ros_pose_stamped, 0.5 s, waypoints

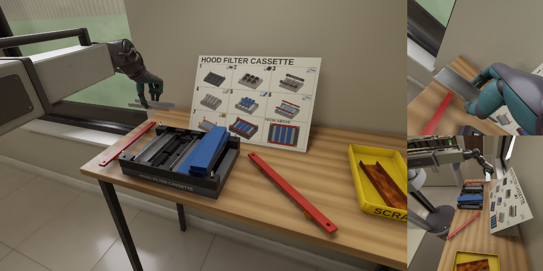R 833 -99 125, 1 0 -100, 96 -29 1, 39, tips 15 18 122, 24 72 123, 6 72 122, -8 28 65, -17 31 57. Base. Camera 74 -405 425, 86 13 -50, 11 -99 -6
pose: {position: {x: 0.8328, y: -0.0990, z: 0.1248}, orientation: {x: 0.802, y: 0.597, z: 0.004, w: 0.002}}
gripper: {position: 0.0393}
thumb: {thumb_x: 0.0150, thumb_y: 0.0180, thumb_z: 0.1217}
index: {index_x: 0.0239, index_y: 0.0722, index_z: 0.1229}
middle: {middle_x: 0.0059, middle_y: 0.0724, middle_z: 0.1225}
ring: {ring_x: -0.0077, ring_y: 0.0282, ring_z: 0.0652}
little: {little_x: -0.0166, little_y: 0.0310, little_z: 0.0568}
base: {forward: 0.0000, left: 0.0000, turn_left: 0.000}

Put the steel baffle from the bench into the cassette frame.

pose: {position: {x: 0.8308, y: -0.0969, z: 0.1271}, orientation: {x: 0.805, y: 0.593, z: 0.004, w: 0.003}}
gripper: {position: 0.0251}
thumb: {thumb_x: 0.0160, thumb_y: 0.0325, thumb_z: 0.1187}
index: {index_x: 0.0233, index_y: 0.0645, index_z: 0.1218}
middle: {middle_x: 0.0055, middle_y: 0.0647, middle_z: 0.1204}
ring: {ring_x: -0.0078, ring_y: 0.0282, ring_z: 0.0639}
little: {little_x: -0.0158, little_y: 0.0302, little_z: 0.0578}
base: {forward: -0.0726, left: 0.0799, turn_left: -0.002}
